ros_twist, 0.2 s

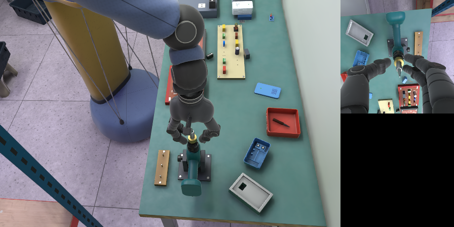R 856 -437 984, -1 0 -100, -93 -37 1, 29, tips 0 -26 176, 15 25 178, -15 25 178. Base. Camera 1122 -799 1712, -41 43 -80, 81 57 -10

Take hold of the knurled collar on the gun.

twist: {linear: {x: -0.006, y: 0.010, z: -0.003}, angular: {x: 0.05, y: 0.00, z: 1.79}}
gripper: {position: 0.030}
thumb: {thumb_x: 0.000, thumb_y: 0.000, thumb_z: 0.000}
index: {index_x: 0.000, index_y: 0.000, index_z: 0.000}
middle: {middle_x: 0.000, middle_y: 0.000, middle_z: 0.000}
cmd_vel: {linear: {x: 0.000, y: 0.000}, angular: {z: 0.00}}
